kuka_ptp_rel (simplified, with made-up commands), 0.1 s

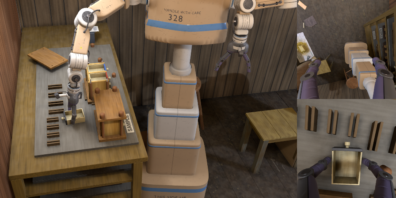R joints 78 49 -125 57 -47 6 -93, 404 -554 42, 5 -15 -99, -94 -34 0, 78, tips 0 -48 146, 0 47 146. L joints 116 26 -101 110 -83 21 -97, 360 195 322, 0 0 -100, 0 -100 0, 126, tips 0 75 146, 0 -74 147. Torso joints 651. Base. Camera 1759 -211 1205, -79 2 -61, -1 100 4

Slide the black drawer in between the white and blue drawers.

R: PTP_REL {A1 -0.10, A2 0.09, A3 0.03, A4 0.20, A5 0.11, A6 -0.15, A7 0.08}
